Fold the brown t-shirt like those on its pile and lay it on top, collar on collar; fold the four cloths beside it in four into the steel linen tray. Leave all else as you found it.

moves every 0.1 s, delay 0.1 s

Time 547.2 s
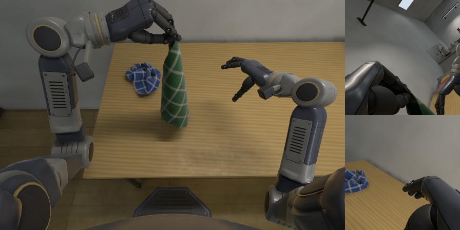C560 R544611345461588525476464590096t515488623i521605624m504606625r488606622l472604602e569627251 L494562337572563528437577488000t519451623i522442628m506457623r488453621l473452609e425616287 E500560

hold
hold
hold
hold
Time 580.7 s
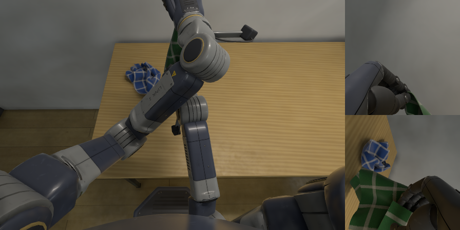C560 R502618353542553574413500549026t515524624i521567625m504565626r488566622l472571609e515623237 L502561366488561579515579441000t519451623i522442628m505459621r488453621l473452609e462609293 E500560

Rt500504500i500495500m500494500r500494500l500495500
R499500498t500504500i500495500m500494500r500494500l500495500
R499500498t499505500i500495500m500494500r500494500l500494500
R499500497t499505500i500495500m500494499r500494500l500494500
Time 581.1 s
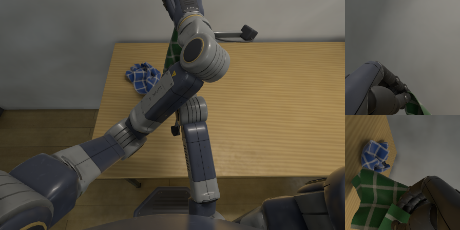C560 R501618353542554574413500549015t515529624i521560625m504557626r488558622l472565610e515623236 L502561366488561579515579441000t519451623i522442628m505459621r488453621l473452609e462609293 E500560

R499499497t500505500i500495500m500494499r500494500l500494500
R499499497t500505500i500495500m500494500r500494500l500494500
Rt500505500i500495500m500495500r500494500l501494500
R499500497t500505500i500494500m500495500r500494499l501494500
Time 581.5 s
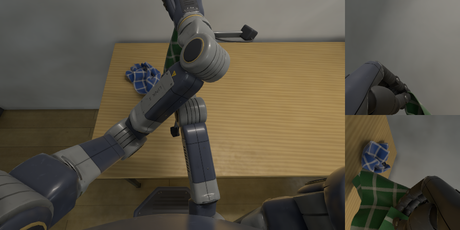C560 R501618352542553574413500549002t515535624i521555626m504550626r488551622l472557610e515623236 L502561366488561579515579441000t519451623i522442628m505459621r488453621l473452609e462609293 E500560

Rt500505500i500494500l500494500
R499499498t500506500i500493499l500494500
Rt500508499
Rt501512497i499493498m500495498
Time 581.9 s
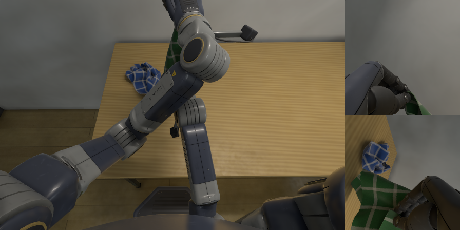C560 R501618352542553574413500549000t515536626i521550626m504549627r488547621l472550610e515623236 L502561366488561579515579441000t519451623i522442628m505459621r488453621l473452609e462609293 E500560

R500500499t503526489i498486494m501491495
Rt505539480i497478490m502487493
Rt506543476i498478488m502487492
Rt507543477
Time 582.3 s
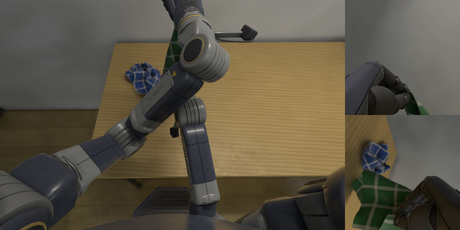C560 R501618352542553574413500549000t514538625i521547624m502548626r488547621l472549610e515623236 L502561366488561578515579441000t519451623i522442628m505459621r488453621l473452609e462609293 E500560

hold
hold
hold
hold
